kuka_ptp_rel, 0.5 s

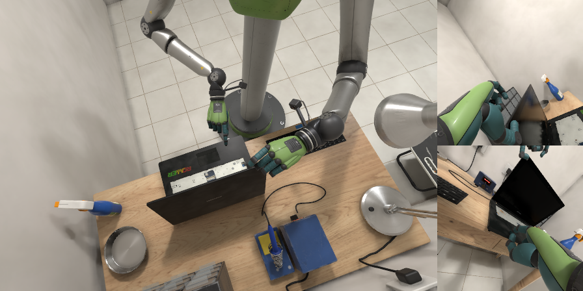R joints 20 35 -72 108 -30 -53 78, 449 -49 -1, 39 11 -91, 88 25 40, 0, tips 33 79 94, 29 112 120, 6 40 64, -10 38 59, -22 37 55. L joints 21 22 -13 100 75 -38 -42, 625 106 260, 55 -54 -64, -46 45 -77, 33, tips 17 -14 109, 15 -80 111, 6 -44 74, -10 -40 66, -22 -39 60. Camera 784 97 867, -30 -16 -94, -28 96 -7

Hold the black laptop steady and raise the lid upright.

R: SET_index({index_x -0.6, index_y -0.8, index_z 1.0})
L: PTP_REL {A1 3.21, A2 -1.06, A3 1.38, A4 -4.42, A5 -6.99, A6 2.27, A7 4.99}
L: GRIP(32.0)
L: SET_thumb({thumb_x -2.2, thumb_y -0.3, thumb_z 0.6})
